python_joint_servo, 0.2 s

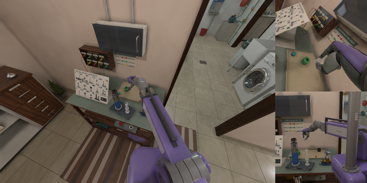R joints -21 90 44 16 -37 -25, 674 290 227, 29 12 -95, 76 58 30, 1, tips 15 32 122, 16 63 122, 7 33 77, -8 30 70, -17 31 62. Torso joints 661. Base. Head 4 49. Camera 34 177 864, 65 4 -76, 7 -100 0
arm.servo_j([-0.367, 1.568, 0.044, 0.286, -0.639, -0.442])
arm.gripper.move(0.001)
arm.move_thumb(0.015, 0.032, 0.122)
arm.move_index(0.016, 0.063, 0.122)
arm.move_middle(0.007, 0.033, 0.077)
arm.move_ring(-0.008, 0.030, 0.070)
arm.move_little(-0.017, 0.031, 0.062)
torso.move(0.661)
base.move(0.000, 0.000, 0.000)
head.move(0.068, 0.856)

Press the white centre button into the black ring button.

arm.servo_j([-0.436, 1.632, 0.036, 0.229, -0.698, -0.358])
arm.gripper.move(0.000)
arm.move_thumb(0.015, 0.037, 0.120)
arm.move_index(0.016, 0.059, 0.122)
arm.move_ring(-0.008, 0.030, 0.068)
arm.move_little(-0.017, 0.031, 0.063)
